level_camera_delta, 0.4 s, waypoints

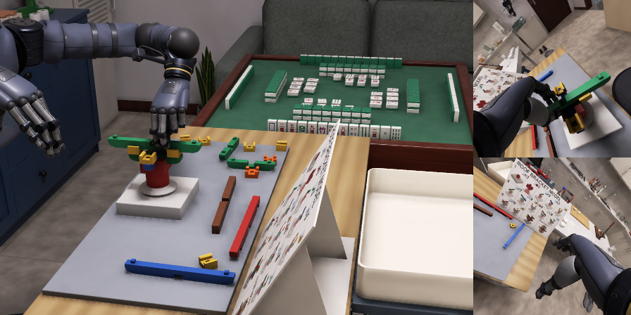R -346 414 1000, 0 100 0, 96 0 -28, 96, tips 15 -12 123, 21 106 124, 4 106 125, -13 107 122, -28 104 102. L -172 576 1381, -3 100 -6, 23 6 97, 15, tips 14 -32 124, 23 -62 125, 6 -61 125, -10 -43 56, -22 -42 51. Camera 743, -1 41 91, 100 2 0

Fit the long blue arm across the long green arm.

R500500500 L502477475500500500515t500507500i500492500m500492500r500502505l501502505
